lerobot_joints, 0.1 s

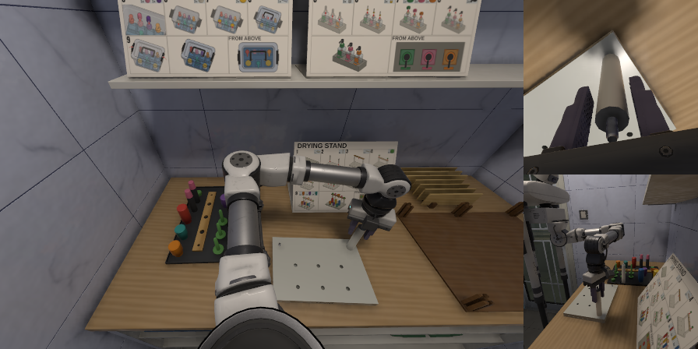R joints -13 96 90 112 84 88 105, 573 -317 114, 0 0 -100, -40 -91 0, 37. Torso joints 630. Base. Camera 255 -1 631, 76 -1 -65, -1 -100 0
{"j1.pos": -12.8, "j2.pos": 95.7, "j3.pos": 89.9, "j4.pos": 112.0, "j5.pos": 84.5, "j6.pos": 87.8, "j7.pos": 104.7, "grip.pos": 33, "t1.pos": 630.5, "forward.pos": 0.0, "left.pos": 0.0, "turn_left.pos": 0.0}

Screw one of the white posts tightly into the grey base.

{"j1.pos": -12.7, "j2.pos": 95.7, "j3.pos": 89.9, "j4.pos": 112.0, "j5.pos": 84.5, "j6.pos": 87.9, "j7.pos": 104.9, "grip.pos": 35, "t1.pos": 630.5, "forward.pos": -0.1, "left.pos": 0.1, "turn_left.pos": 0.0}
